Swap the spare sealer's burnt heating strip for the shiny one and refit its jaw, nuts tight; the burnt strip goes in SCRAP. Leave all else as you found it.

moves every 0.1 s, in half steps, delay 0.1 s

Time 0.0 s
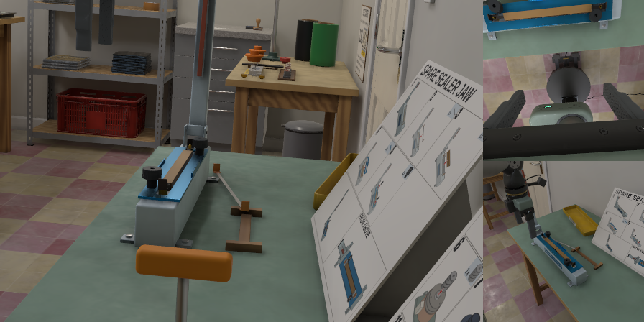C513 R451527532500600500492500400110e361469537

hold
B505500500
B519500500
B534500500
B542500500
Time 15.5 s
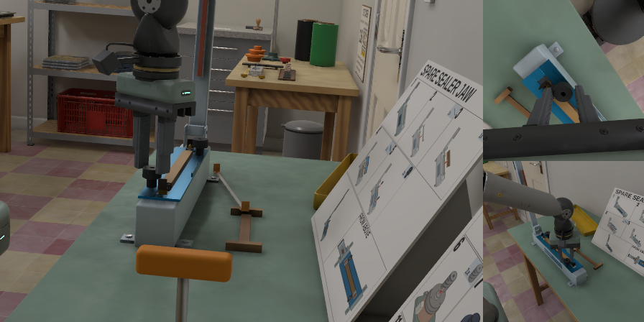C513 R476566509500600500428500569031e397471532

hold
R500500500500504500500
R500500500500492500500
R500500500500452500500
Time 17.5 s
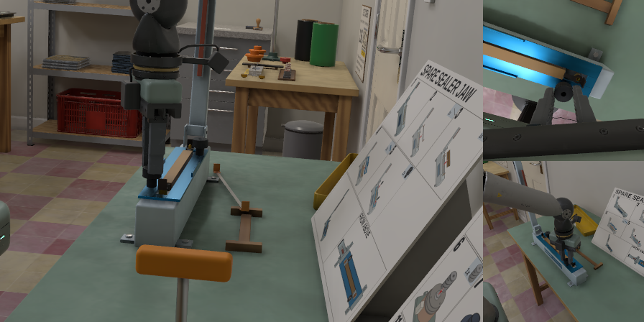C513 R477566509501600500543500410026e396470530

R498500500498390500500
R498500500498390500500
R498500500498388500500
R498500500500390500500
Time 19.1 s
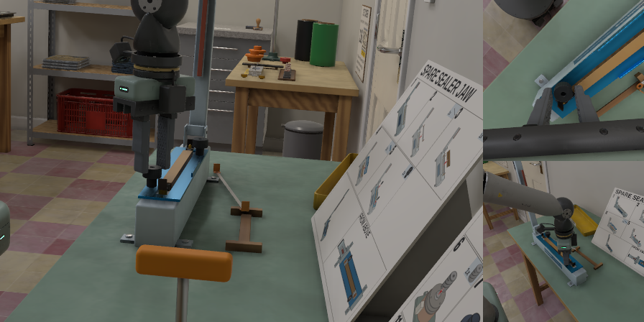C513 R476566509500600500567500575031e396471530

R500500500500546500500
R500500500500588500500
R500500500500608500500
R500500500500610500500
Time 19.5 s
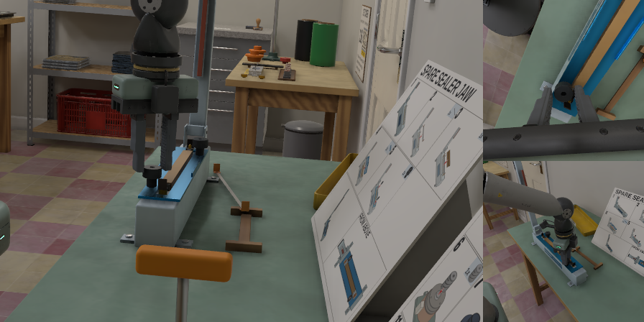C513 R476566509500600500596500528031e396470530

R500500500500610500500
R500500500500610500500
R500500500500610500500
R500500500500610500500
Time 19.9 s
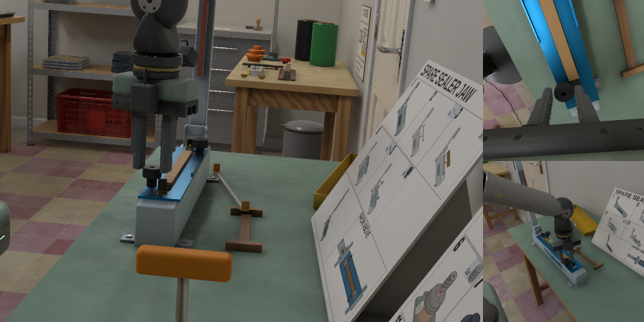C513 R476566509500600500585500448031e396470530

R500500500500610500500
R500500500500610500500
R500500500500612500500
R500500500500610500500
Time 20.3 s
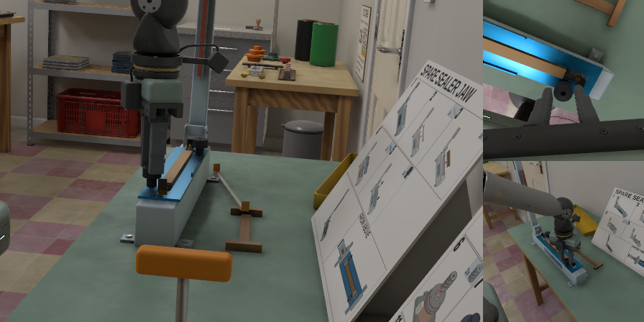C513 R476566509500600500518500402031e397470531

R500500500500610500500
R500500500500610500500
R500500500500610500500
R500500500500610498500
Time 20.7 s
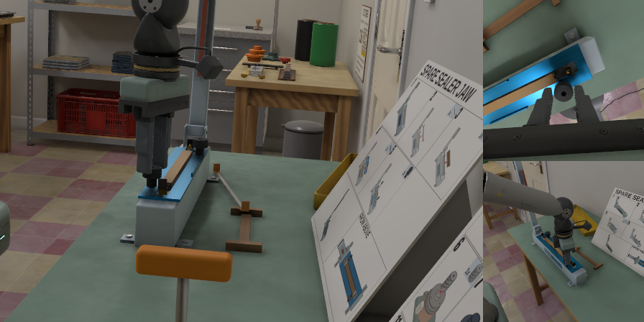C513 R476566509500600500439499421031e397471531

R500500502500610498500
R500500500502610500500
R500500498502610500500
R500500500500610500500
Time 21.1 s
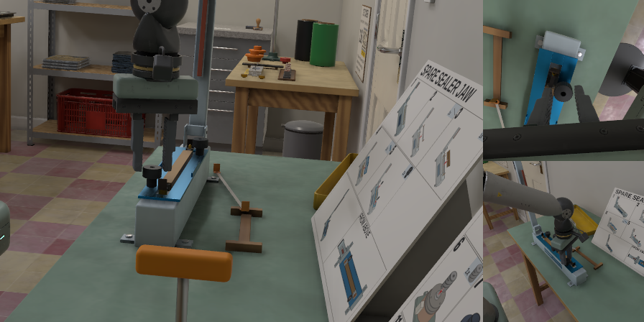C513 R476566509500600500400500493031e397471531

R500500500500610500500
R500500500500612500500
R500500500500612500500
R500500500500602500469
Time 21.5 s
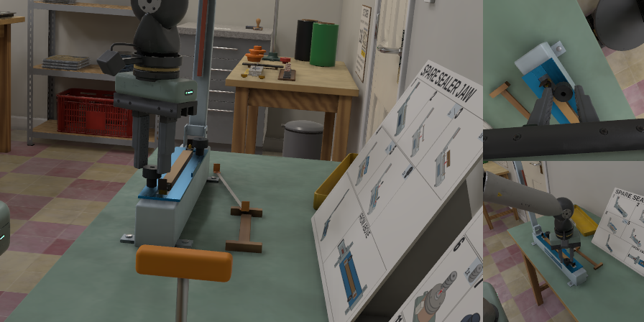C513 R476566509500600500421500562031e397471532

R500500500500562500500
R500500500500522500500
hold
R500500500500492500500
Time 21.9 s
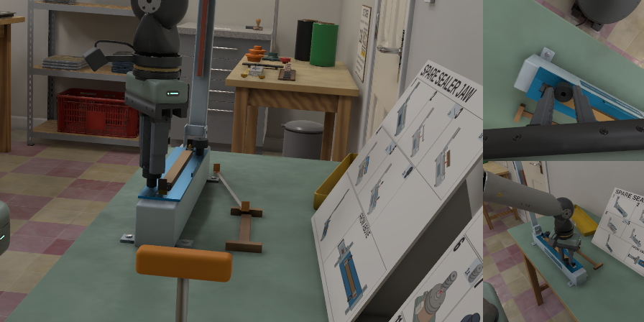C513 R476566509500600500451500587026e397471532

R500500500500452500500
R500500500500412500500
R500500500500394500500
R500500500500390500500
